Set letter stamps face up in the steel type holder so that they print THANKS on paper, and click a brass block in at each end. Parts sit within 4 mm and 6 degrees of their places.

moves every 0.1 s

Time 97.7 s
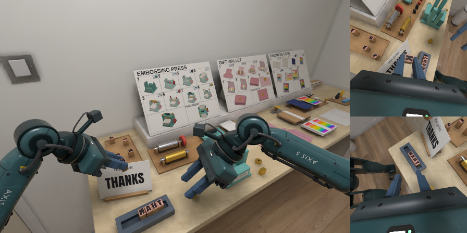C529 R505596325436577490485500599040e604577297 L463591340552573544563501423021e403601269

L522518459499509499500
L519530466499508499500
L513538476499507500500
L508541485500507500500
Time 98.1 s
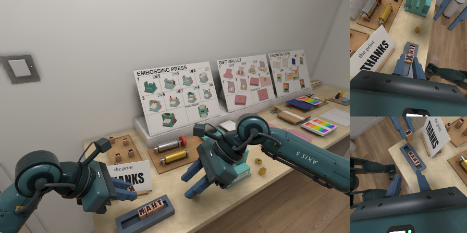C529 R505596325436577490485500599040e604577297 L471603325557573537554500416021e403608258

L504533492500505499500
L501522497
L500511499500501500500
hold
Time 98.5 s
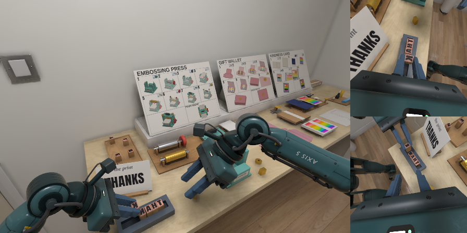C529 R505596325436577490485500599040e604576297 L471613323559573534550500413021e402610251

hold
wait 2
L497500500
L495501500
L497504500
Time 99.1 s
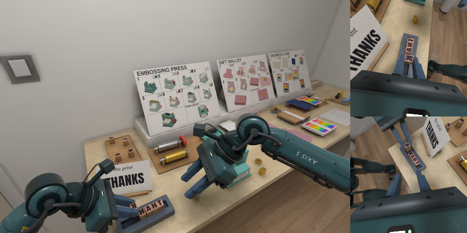C529 R505596325436577490485500599040e604576297 L470613323559573534549500413021e401610250

L499506500
L500506500e503503497
L500506500e503503497
L500506500e502502498
